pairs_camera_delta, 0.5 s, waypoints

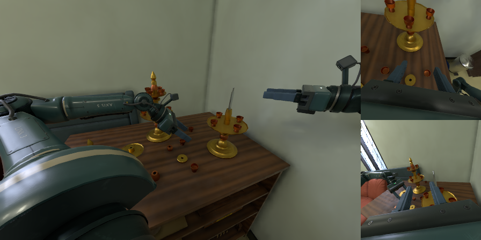R 289 -87 390, -75 -24 62, 66 -34 67, 44. L 23 54 496, 73 56 40, 14 45 -88, 68. Base. Head 49 27. Camera 444, 0 -89 -46

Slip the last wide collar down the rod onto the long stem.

R: position x=+0 y=+0 z=+0 | L: position x=-26 y=+80 z=+70 rotation rx=+0.4 ry=+13.7 rz=+7.1 | base forward=+0 left=+0 turn_left=+0.0
